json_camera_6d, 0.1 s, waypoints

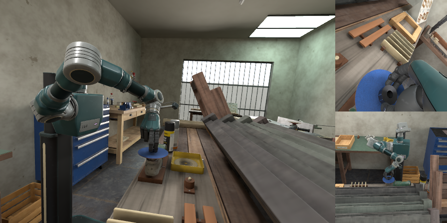R -57 146 617, -6 99 11, 4 11 -99, 30, tips 14 24 124, 24 69 125, 6 69 125, -10 42 57, -22 41 51. Base. Camera 354, 7 -99 -11
{"arm": {"position": [-0.057, 0.146, 0.617], "rotation": [0.997, 0.056, 0.051, 0.045, 0.113, -0.993], "gripper": 0.030, "thumb": [0.014, 0.024, 0.124], "index": [0.024, 0.069, 0.125], "middle": [0.006, 0.069, 0.125], "ring": [-0.010, 0.042, 0.057], "little": [-0.022, 0.041, 0.051]}, "base": [0.000, 0.000, 0.000]}

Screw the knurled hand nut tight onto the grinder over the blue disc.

{"arm": {"position": [-0.058, 0.146, 0.617], "rotation": [0.968, 0.098, -0.231, -0.240, 0.093, -0.966], "gripper": 0.016, "thumb": [0.016, 0.045, 0.118], "index": [0.023, 0.060, 0.123], "middle": [0.006, 0.059, 0.122], "ring": [-0.011, 0.042, 0.056], "little": [-0.022, 0.041, 0.051]}, "base": [0.000, -0.001, 0.000]}
